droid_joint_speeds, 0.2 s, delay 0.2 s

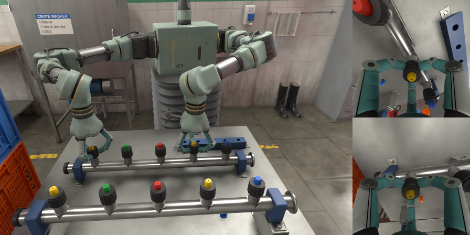R joints 85 67 -86 100 -127 109 135, 464 -413 92, 0 0 -100, 72 69 0, 29, tips 0 -24 131, 20 10 131, -20 10 132. L joints 98 -4 -107 71 -103 91 -141, 514 -88 92, 0 0 -100, -99 12 0, 29, tips 0 23 131, 19 -10 131, -20 -9 131. Torso joints 322. Base. Camera 1083 -261 549, -86 17 -49, 21 98 -1

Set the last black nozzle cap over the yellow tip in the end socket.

[-0.01, -0.01, 0.01, -0.02, 0.00, 0.01, 0.10, 0.90, 0.000, 0.000, 0.000, 0.000, 0.000, 0.000, 0.000, 0.000, 0.000, 0.00, 0.00, 0.00, 0.00, 0.00, 0.00, 0.00, 0.90, 0.000, 0.000, 0.000, 0.000, 0.000, 0.000, 0.000, 0.000, 0.000, 0.000, 0.000, 0.000, 0.00]
